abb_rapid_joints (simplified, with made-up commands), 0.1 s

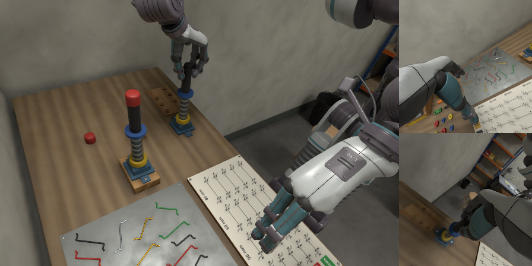R joints -43 126 39 111 123 -93 -147, 486 -360 230, 0 0 -100, -99 -13 0, 22, tips 20 36 153, 34 78 155, 9 78 154. L joints 65 47 -49 132 41 -99 62, 584 144 255, 0 0 -100, -100 0 0, 119, tips 21 13 152, 30 -130 154, 6 -130 154. Torso joints 539. Base. Camera 874 216 644, -46 -56 -69, -83 55 11
T_ROB_R: MoveAbsJ [-42.7,126.5,39.3,110.8,123.4,-93.3,-146.6], v10, fine, tool0;
T_ROB_R: g_MoveTo 22.3;
T_ROB_R: Set_thumb [20.5,35.6,153.3];
T_ROB_R: Set_index [33.6,78.5,154.5];
T_ROB_R: Set_middle [9.4,78.0,154.5];
T_ROB_L: MoveAbsJ [65.1,46.9,-49.2,131.8,41.4,-99.5,62.1], v10, fine, tool0;
T_ROB_L: g_MoveTo 119.0;
T_ROB_L: Set_thumb [21.3,13.5,151.9];
T_ROB_L: Set_index [29.9,-129.6,153.6];
T_ROB_L: Set_middle [5.8,-130.1,154.5];
Set_torso [538.9];
Set_base [0.0,0.0,0.0];

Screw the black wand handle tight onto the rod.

T_ROB_R: MoveAbsJ [-41.6,122.0,37.9,108.1,132.2,-86.9,-129.6], v200, fine, tool0;
T_ROB_R: g_MoveTo 5.0;
T_ROB_R: Set_thumb [22.5,49.6,149.3];
T_ROB_R: Set_index [32.6,72.5,152.5];
T_ROB_R: Set_middle [8.4,72.0,151.5];
T_ROB_L: MoveAbsJ [65.1,46.9,-49.2,131.9,41.4,-99.6,62.2], v10, fine, tool0;
Set_base [0.0,-0.1,0.0];
